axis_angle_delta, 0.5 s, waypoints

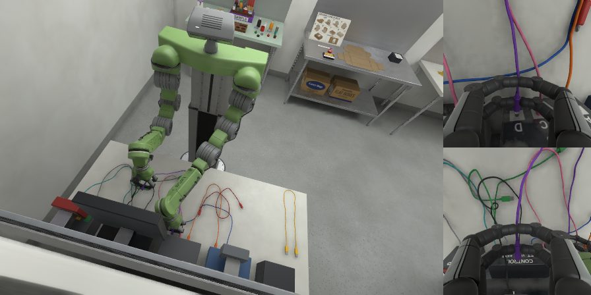R 537 -150 159, 12 0 -99, -1 100 0, 0, tips 18 -6 131, 18 5 131, -18 11 129, -18 -10 129. L 663 44 29, 6 11 -99, -1 99 11, 0, tips 19 5 129, 18 -4 129, -18 -10 129, -18 11 129. Base. Camera 894 192 1124, -59 -3 -81, -24 96 14

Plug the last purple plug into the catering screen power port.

right position: 0.0 -0.1 -0.1; thumb: 0.1 2.3 -2.0; index: 0.0 -3.4 -3.5; middle: 0.0 -3.2 -2.7; ring: 0.0 3.2 -2.8
left position: 1.6 0.0 0.2; rotation: 0.02 -0.99 -0.13 2.2; gripper: 0.0; thumb: -0.1 -2.0 -1.8; index: 0.0 3.1 -3.0; middle: 0.0 3.1 -2.7; ring: 0.0 -3.2 -2.8
base: 0.0 0.0 0.0
